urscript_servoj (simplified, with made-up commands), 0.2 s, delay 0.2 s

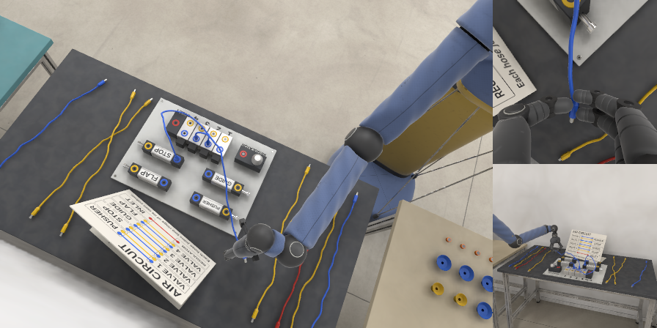R joints 38 8 -2 60 73 -96 142, 918 -440 58, 10 -3 -99, -79 61 -10, 1, tips 0 -15 157, 15 6 160, -15 12 159. Torso joints 921. Base. Camera 1056 -482 1251, -32 -10 -94, -56 82 10
servoj([0.6578, 0.1451, -0.0346, 1.0505, 1.2738, -1.6787, 2.4759])
rq_move(253)
set_thumb([0.000, -0.015, 0.157])
set_index([0.015, 0.006, 0.160])
set_middle([-0.015, 0.012, 0.159])
set_torso([0.921])
set_base([0.000, 0.000, 0.0000])

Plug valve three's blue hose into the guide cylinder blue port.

servoj([0.5244, 0.1329, 0.0442, 1.3187, 1.1512, -1.5961, 2.2952])
rq_move(255)
set_thumb([0.000, 0.001, 0.147])
set_index([0.015, -0.009, 0.151])
set_middle([-0.015, -0.001, 0.152])
set_base([0.000, 0.000, -0.0003])
